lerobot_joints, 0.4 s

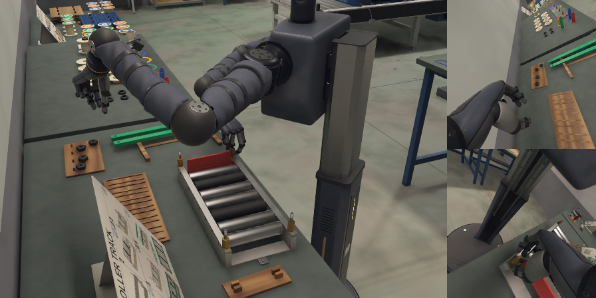R joints 67 3 -95 102 102 -78 -77, 231 91 84, -1 2 -100, -99 14 1, 25, tips 15 26 125, 24 66 125, 6 67 126, -10 41 63, -21 39 57. L joints 101 99 -79 112 97 -74 -1, 422 461 337, 0 0 -100, -97 26 0, 27, tips 15 -26 125, 24 -68 126, 6 -68 125, -10 -40 66, -21 -39 60. Torso joints 770. Base. Camera -477 1235 830, 48 -73 -49, -84 -54 -2
{"right_j1.pos": 66.8, "right_j2.pos": 2.8, "right_j3.pos": -94.5, "right_j4.pos": 101.6, "right_j5.pos": 102.4, "right_j6.pos": -77.8, "right_j7.pos": -76.7, "right_grip.pos": 26, "right_thumb_x.pos": 15.0, "right_thumb_y.pos": 26.4, "right_thumb_z.pos": 124.5, "right_index_x.pos": 24.1, "right_index_y.pos": 66.2, "right_index_z.pos": 125.4, "right_middle_x.pos": 6.2, "right_middle_y.pos": 67.0, "right_middle_z.pos": 125.6, "right_ring_x.pos": -9.8, "right_ring_y.pos": 40.6, "right_ring_z.pos": 62.8, "right_little_x.pos": -21.1, "right_little_y.pos": 38.8, "right_little_z.pos": 57.3, "left_j1.pos": 101.2, "left_j2.pos": 98.6, "left_j3.pos": -79.1, "left_j4.pos": 111.8, "left_j5.pos": 97.2, "left_j6.pos": -74.0, "left_j7.pos": -0.6, "left_grip.pos": 28, "left_thumb_x.pos": 14.9, "left_thumb_y.pos": -25.5, "left_thumb_z.pos": 124.8, "left_index_x.pos": 23.6, "left_index_y.pos": -67.6, "left_index_z.pos": 125.7, "left_middle_x.pos": 6.2, "left_middle_y.pos": -67.9, "left_middle_z.pos": 125.4, "left_ring_x.pos": -10.2, "left_ring_y.pos": -39.9, "left_ring_z.pos": 66.0, "left_little_x.pos": -21.2, "left_little_y.pos": -39.4, "left_little_z.pos": 59.5, "t1.pos": 770.2, "forward.pos": 0.0, "left.pos": 0.0, "turn_left.pos": 0.0}

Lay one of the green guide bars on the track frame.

{"right_j1.pos": 67.8, "right_j2.pos": 2.8, "right_j3.pos": -93.3, "right_j4.pos": 102.4, "right_j5.pos": 103.4, "right_j6.pos": -78.6, "right_j7.pos": -75.7, "right_grip.pos": 36, "right_thumb_x.pos": 15.0, "right_thumb_y.pos": 21.4, "right_thumb_z.pos": 124.5, "right_index_x.pos": 24.1, "right_index_y.pos": 72.2, "right_index_z.pos": 125.4, "right_middle_x.pos": 6.7, "right_middle_y.pos": 72.0, "right_middle_z.pos": 125.6, "right_ring_x.pos": -9.8, "right_ring_y.pos": 40.6, "right_ring_z.pos": 65.2, "right_little_x.pos": -21.4, "right_little_y.pos": 38.6, "right_little_z.pos": 59.6, "left_j1.pos": 100.3, "left_j2.pos": 97.1, "left_j3.pos": -79.6, "left_j4.pos": 112.0, "left_j5.pos": 96.3, "left_j6.pos": -72.6, "left_j7.pos": 0.6, "left_grip.pos": 36, "left_thumb_x.pos": 14.9, "left_thumb_y.pos": -21.5, "left_thumb_z.pos": 124.8, "left_index_x.pos": 23.6, "left_index_y.pos": -71.6, "left_index_z.pos": 125.7, "left_middle_x.pos": 6.1, "left_middle_y.pos": -71.9, "left_middle_z.pos": 125.4, "left_ring_x.pos": -10.2, "left_ring_y.pos": -39.8, "left_ring_z.pos": 65.9, "left_little_x.pos": -20.9, "left_little_y.pos": -39.5, "left_little_z.pos": 59.6, "t1.pos": 770.3, "forward.pos": 0.0, "left.pos": 0.0, "turn_left.pos": 0.0}
